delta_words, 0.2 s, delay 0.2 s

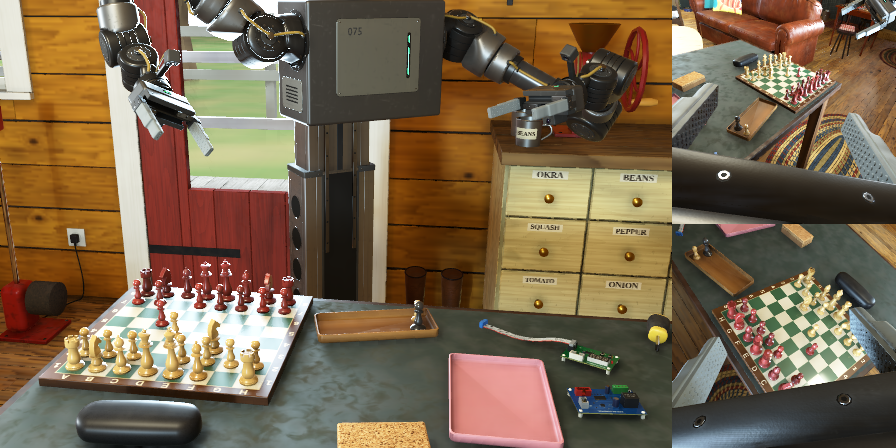R -274 241 1212, 50 53 -68, -56 -40 -72, 110. L 336 204 1288, -86 17 -48, -47 12 88, 110. Camera 534, 0 31 95, 100 0 0

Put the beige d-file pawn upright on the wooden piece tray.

R left 1 down 9 near 7 cw 1 L left 2 tipaway 0
